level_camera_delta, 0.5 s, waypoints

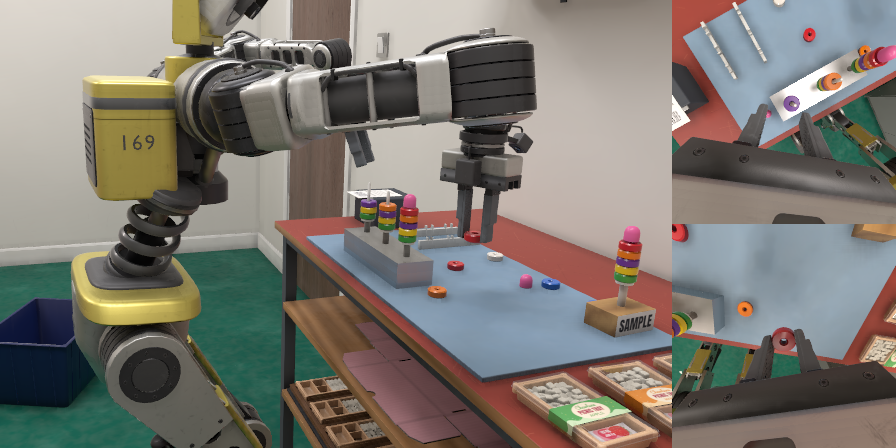R 220 245 943, 0 100 -1, 72 -1 -69, 29. L 63 188 1269, 34 93 -10, -34 2 -94, 44. Base. Camera 386, 1 25 97, 100 -4 0

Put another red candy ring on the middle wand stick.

R421427662500500500495 L486589535506540513500 B500500500
